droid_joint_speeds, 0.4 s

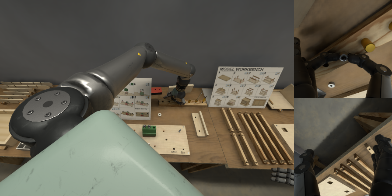R joints 101 59 -125 91 -65 5 31, 518 -432 121, 0 0 -100, 0 100 0, 126, tips 0 -75 145, 23 74 147, 0 74 147, -23 74 147. L joints 84 21 -120 60 -59 10 -136, 628 216 30, 0 0 -100, 0 -100 0, 14, tips 0 18 128, 23 -91 138, 0 -13 130, -23 -91 139. Torso joints 855. Base. Head 42 53. Camera 112 48 734, 45 40 -80, 67 -75 0

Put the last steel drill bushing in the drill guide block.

[0.00, 0.00, 0.00, 0.00, 0.00, 0.00, 0.00, 0.00, 0.000, 0.000, 0.000, 0.000, 0.000, 0.000, 0.000, 0.000, 0.000, 0.000, 0.000, 0.000, 0.12, 0.07, 0.04, 0.16, -0.10, -0.01, 0.04, 1.00, 0.000, 0.000, 0.000, 0.000, 0.019, 0.009, 0.000, 0.000, 0.000, 0.000, 0.010, 0.004, 0.000, 0.000, 0.000, 0.000, 0.00, 0.00]
